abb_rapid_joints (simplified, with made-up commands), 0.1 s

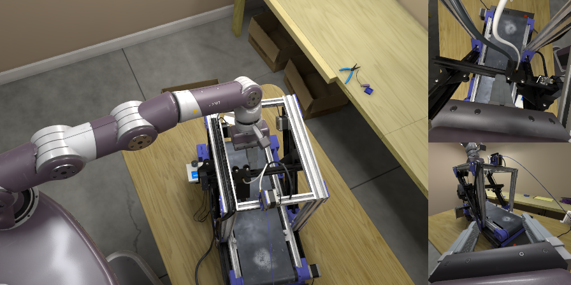R joints 95 52 56 102 -106 -77 139, 263 -293 223, 96 27 -7, 28 -94 22, 94. L joints -18 80 -4 25 -155 -80 -108, 595 -86 284, -13 -40 -91, -86 50 -10, 0. Torso joints 729. Camera 205 -322 1173, 35 35 -87, 75 -67 3
T_ROB_R: MoveAbsJ [94.6,51.6,55.7,102.3,-105.8,-76.7,138.9], v10, fine, tool0;
T_ROB_R: g_MoveTo 94.0;
T_ROB_L: MoveAbsJ [-18.2,80.0,-4.3,25.5,-154.8,-79.6,-107.8], v10, fine, tool0;
T_ROB_L: g_MoveTo 0.0;
Set_torso [728.9];

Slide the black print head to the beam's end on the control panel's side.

T_ROB_R: MoveAbsJ [94.7,51.6,55.7,102.2,-105.9,-76.7,138.9], v10, fine, tool0;
T_ROB_L: MoveAbsJ [-18.3,84.6,-8.0,21.3,-155.6,-84.2,-106.2], v200, fine, tool0;
